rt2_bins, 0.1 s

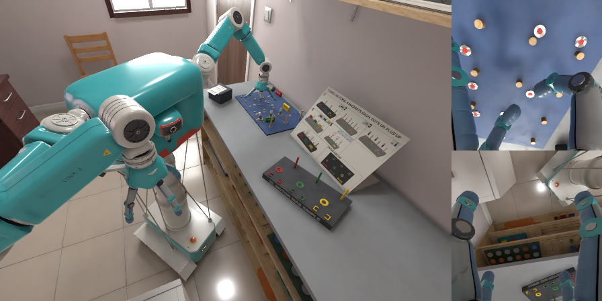R 339 -247 324, 0 0 -100, 0 100 0, 126, tips 0 -73 123, 72 0 123, 0 72 123, -72 0 123. L 145 696 61, 0 0 -100, 48 -88 0, 25, tips 0 19 111, 93 0 111, 0 -19 111, -93 0 111. Base. Camera 629 -386 745, -40 59 -70, 82 57 2

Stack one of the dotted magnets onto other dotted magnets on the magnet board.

0 128 128 128 128 128 128 0 128 128 128 128 128 128 128 128 128 128 128 128 122 133 125 127 127 129 205 128 128 128 128 128 128 128 128 128 128 128 128 128 128 128
